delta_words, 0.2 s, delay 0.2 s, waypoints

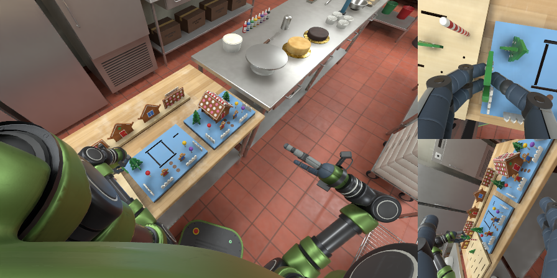R 285 526 254, -57 36 74, 60 80 7, 126, tips 0 -75 146, 12 74 147, -12 74 147. L -395 746 300, -22 97 8, 64 8 77, 1, tips 0 10 145, 12 -8 146, -12 -8 146. Base. Camera 1773, 0 86 51, 100 0 0

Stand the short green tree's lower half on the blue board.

R left 1 tipaway 0t500500500 L right 72 down 11 away 88 cw 33 tipright 1 close 1t500485493i500512495m500512495 B501500500
